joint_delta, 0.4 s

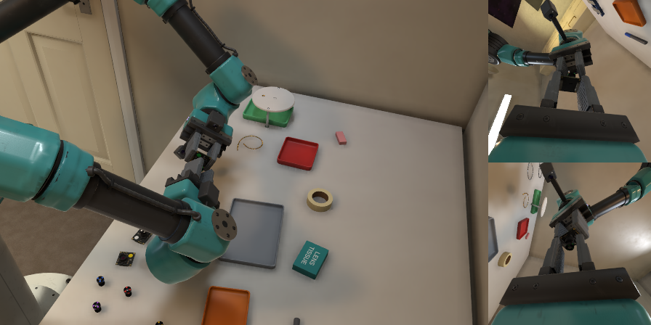R joints 1 52 83 74 77 -76, 657 -49 179, -1 100 0, -55 0 84, 24. L joints -3 53 83 78 74 75, 654 -9 181, 0 -100 0, 87 0 -49, 31. Camera 789 -651 765, -6 74 -67, 99 10 3

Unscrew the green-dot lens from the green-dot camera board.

R501502500504502991500 L501503500500501004469
